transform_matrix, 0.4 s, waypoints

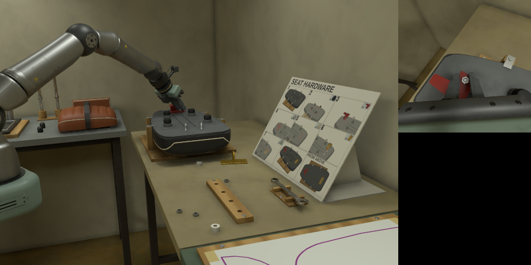R 852 124 120, 65 2 -76, 4 -100 0, 19. Base. Camera -273 -1050 418, 70 67 -25, 68 -73 -4
matrix: 0.758 0.039 0.651 0.852 0.032 -0.999 0.021 0.124 0.651 0.005 -0.759 0.120; gripper: 0.019
base: 0.000 0.000 0.000

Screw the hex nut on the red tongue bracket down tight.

matrix: 0.608 0.594 0.528 0.853 0.450 -0.805 0.387 0.124 0.654 0.002 -0.756 0.122
